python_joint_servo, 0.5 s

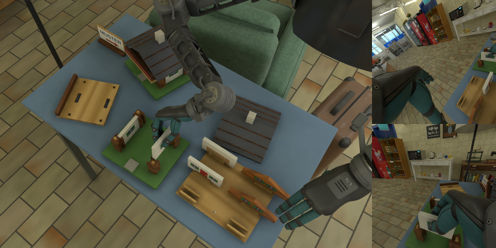R joints 64 52 -76 114 25 -105 153, 574 -288 128, 58 3 -81, 5 -100 0, 9, tips 15 34 125, 21 57 126, 4 58 125, -12 56 122. L joints 68 33 -43 104 59 -90 28, 577 103 307, 3 -8 -100, -90 44 -6, 96, tips 15 12 123, 21 -106 124, 4 -106 125, -13 -107 122. Torso joints 328. Base. Camera 878 12 960, -41 -28 -87, -58 82 1
right.servo_j([1.123, 0.899, -1.331, 1.998, 0.437, -1.839, 2.674])
right.gripper.move(0.009)
right.move_thumb(0.015, 0.034, 0.125)
right.move_index(0.021, 0.057, 0.126)
right.move_middle(0.004, 0.058, 0.125)
right.move_ring(-0.012, 0.056, 0.122)
left.servo_j([1.189, 0.577, -0.755, 1.812, 1.035, -1.564, 0.488])
left.gripper.move(0.096)
left.move_thumb(0.015, 0.012, 0.123)
left.move_index(0.021, -0.106, 0.124)
left.move_middle(0.004, -0.106, 0.125)
left.move_ring(-0.013, -0.107, 0.122)
torso.move(0.328)
base.move(0.000, 0.000, 0.000)

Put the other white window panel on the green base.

right.servo_j([1.110, 0.899, -1.337, 1.997, 0.427, -1.835, 2.680])
right.gripper.move(0.000)
right.move_thumb(0.014, 0.040, 0.123)
right.move_index(0.021, 0.053, 0.125)
right.move_middle(0.004, 0.057, 0.125)
right.move_ring(-0.013, 0.055, 0.121)
